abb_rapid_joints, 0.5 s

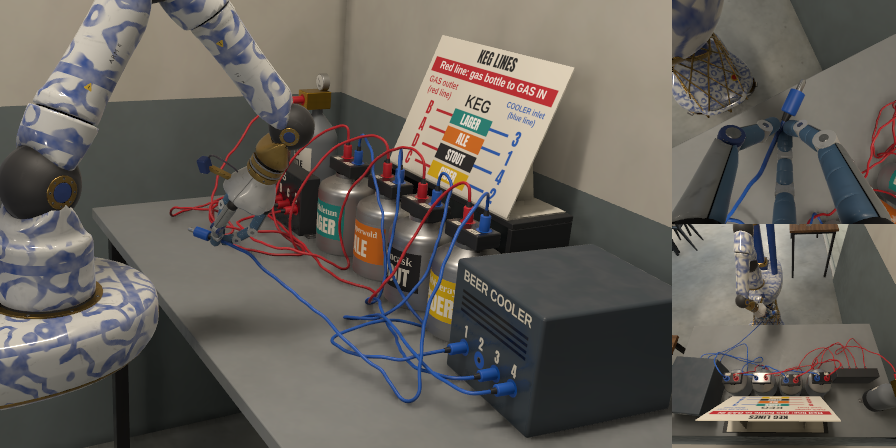R joints -24 26 -23 119 41 63 -62, 380 137 942, -30 42 -86, 81 58 1, 3, tips 0 -14 148, 5 5 148, -6 5 147. Torso joints 545. Base. Camera -122 -1206 1478, 45 83 -33, 89 -46 6
MoveAbsJ [-24.1,26.4,-23.3,118.8,40.7,63.2,-62.0], vmax, fine, tool0;
g_MoveTo 3.4;
Set_thumb [0.0,-14.0,147.6];
Set_index [5.4,4.7,148.2];
Set_middle [-6.2,5.1,146.7];
Set_torso [544.6];
Set_base [0.0,0.0,0.0];

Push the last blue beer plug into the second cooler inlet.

MoveAbsJ [-28.2,9.5,-31.4,116.2,38.9,70.5,-34.0], vmax, fine, tool0;
g_MoveTo 0.0;
Set_thumb [0.0,-1.9,141.5];
Set_index [-8.1,-4.5,138.9];
Set_middle [4.1,-2.1,139.4];
Set_base [-0.1,0.0,0.0];
